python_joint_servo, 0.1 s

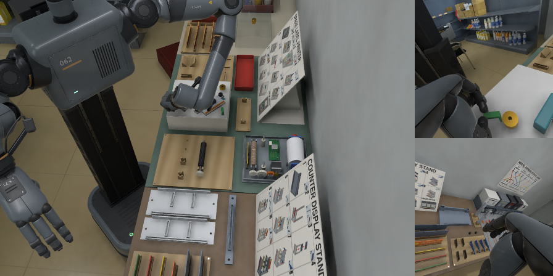R joints 34 71 0 122 69 -98 39, 538 -320 477, 0 0 -100, 100 0 0, 96, tips 17 -13 122, 29 106 123, 6 107 125, -18 107 121. L joints 43 81 -90 127 -91 80 79, 156 260 109, -9 34 -93, 94 33 3, 0, tips 16 -34 107, 25 -54 109, 6 -45 63, -14 -42 57. Torso joints 735. Base. Camera 1017 -272 1125, -50 39 -77, 65 76 -5
right.servo_j([0.588, 1.247, -0.004, 2.134, 1.199, -1.702, 0.689])
right.gripper.move(0.096)
right.move_thumb(0.017, -0.013, 0.122)
right.move_index(0.029, 0.106, 0.123)
right.move_middle(0.006, 0.107, 0.125)
right.move_ring(-0.018, 0.107, 0.121)
left.servo_j([0.758, 1.415, -1.564, 2.210, -1.590, 1.389, 1.387])
left.gripper.move(0.000)
left.move_thumb(0.016, -0.034, 0.107)
left.move_index(0.025, -0.054, 0.109)
left.move_middle(0.006, -0.045, 0.063)
left.move_ring(-0.014, -0.042, 0.057)
torso.move(0.735)
base.move(0.000, 0.000, 0.000)

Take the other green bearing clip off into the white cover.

left.servo_j([0.727, 1.374, -1.579, 2.170, -1.613, 1.357, 1.396])
left.move_thumb(0.018, -0.040, 0.104)
left.move_index(0.024, -0.049, 0.105)
left.move_middle(0.006, -0.045, 0.064)
left.move_ring(-0.013, -0.042, 0.057)
